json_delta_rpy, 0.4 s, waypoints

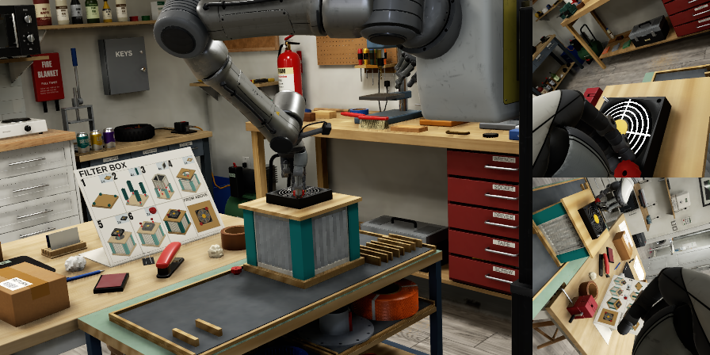R 624 -521 432, 57 1 -82, 5 100 5, 25, tips 14 22 134, 16 80 135, 7 47 80, -11 43 71. L 528 49 235, 1 0 -100, -72 70 0, 19, tips 15 -31 134, 25 -66 135, 7 -66 135, -11 -46 60. Base. Camera -638 1192 617, 73 -65 -21, -68 -73 -7

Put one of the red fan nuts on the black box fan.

{"right": {"position": {"x": 0.8, "y": -0.8, "z": -0.1}, "thumb": {"thumb_x": 0.1, "thumb_y": -0.6, "thumb_z": -0.9}, "index": {"index_x": -0.1, "index_y": -0.4, "index_z": 0.0}, "middle": {"middle_x": -0.1, "middle_y": 0.1, "middle_z": 0.3}, "ring": {"ring_x": -0.2, "ring_y": 0.4, "ring_z": -0.7}}, "left": {"position": {"x": 0.1, "y": 0.8, "z": -1.0}, "rotation": {"roll": 0.1, "pitch": 0.2, "yaw": -51.6}, "grip": 0.04, "thumb": {"thumb_x": -2.0, "thumb_y": -21.9, "thumb_z": -7.0}, "index": {"index_x": -1.8, "index_y": 10.9, "index_z": -3.8}, "middle": {"middle_x": -1.1, "middle_y": 8.4, "middle_z": -3.4}, "ring": {"ring_x": 0.0, "ring_y": 0.8, "ring_z": 0.7}}, "base": {"forward": -0.5, "left": 0.1, "turn_left": 0.0}}
